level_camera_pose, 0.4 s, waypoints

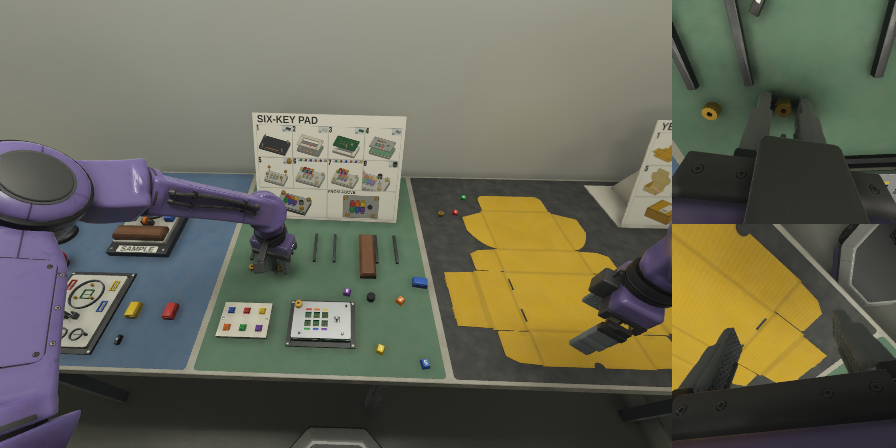R 446 485 198, 0 100 0, -66 0 -75, 94. L -146 621 401, 0 100 0, 96 0 -29, 27. Base. Camera 638, 0 75 66, 100 0 0
R612621299500600500434500425094 L464655350500600500596500471027 B500500500

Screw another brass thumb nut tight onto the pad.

L464656350500600500596500471020
